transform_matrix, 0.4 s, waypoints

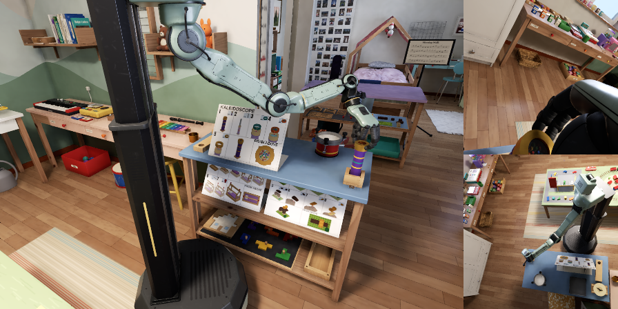R 803 -7 202, 0 0 -100, 25 -97 0, 52, tips 19 19 149, 31 90 150, 8 90 150, -13 52 67. Base. Camera 109 -903 665, 12 88 -46, 99 -15 -2
matrix: 0.969 0.249 0.003 0.803 0.249 -0.969 0.000 -0.007 0.003 0.001 -1.000 0.202; gripper: 0.052; thumb: 0.019 0.019 0.149; index: 0.031 0.090 0.150; middle: 0.008 0.090 0.150; ring: -0.013 0.052 0.067
base: 0.000 0.000 0.000

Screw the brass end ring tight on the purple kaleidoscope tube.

matrix: 0.864 0.503 0.000 0.804 0.503 -0.864 0.000 -0.007 0.000 0.000 -1.000 0.201; gripper: 0.056; thumb: 0.019 0.016 0.149; index: 0.031 0.094 0.150; middle: 0.008 0.094 0.150
